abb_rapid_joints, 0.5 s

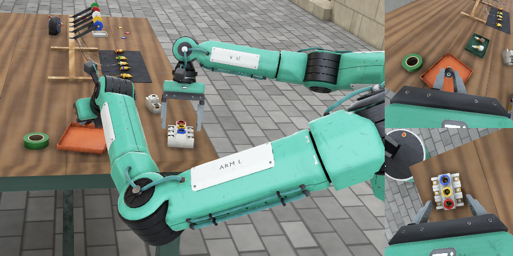R joints 71 1 -63 43 -104 96 -98, 718 8 34, -23 22 -95, 70 71 0, 86. L joints 52 33 -47 79 -139 53 18, 829 240 73, 74 -21 -65, -27 -96 0, 22. Torso joints 590. Camera -167 980 657, 59 -68 -43, -72 -68 9
T_ROB_R: MoveAbsJ [70.9,1.4,-62.6,42.5,-104.0,95.8,-98.5], vmax, fine, tool0;
T_ROB_R: g_MoveTo 85.9;
T_ROB_L: MoveAbsJ [52.1,32.9,-46.9,79.4,-139.5,53.2,18.3], vmax, fine, tool0;
T_ROB_L: g_MoveTo 21.7;
Set_torso [590.2];

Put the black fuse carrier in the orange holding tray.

T_ROB_R: MoveAbsJ [74.3,5.4,-58.9,52.4,-101.9,103.6,-91.9], vmax, fine, tool0;
T_ROB_L: MoveAbsJ [50.6,31.0,-47.8,75.9,-141.3,49.7,17.9], vmax, fine, tool0;
T_ROB_L: g_MoveTo 18.7;
Set_torso [589.3];
